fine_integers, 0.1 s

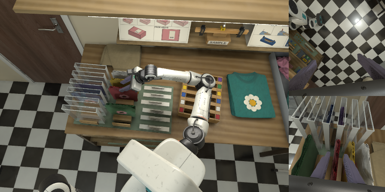R 538 -251 240, 52 37 -77, 59 -81 0, 42. L 259 529 332, 8 -6 -100, -7 100 -6, 128. Base. Camera 109 22 1253, 26 -29 -92, -74 -67 -1
53815,-25145,24037,-26358,-8619,-9583,4175,25934,52871,33182,-1035,30592,-919,12800,0,0,0

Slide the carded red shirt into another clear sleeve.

53885,-25108,24022,-26365,-8617,-9553,175,25943,52872,33176,-1035,30594,-915,12800,-3,-3,0
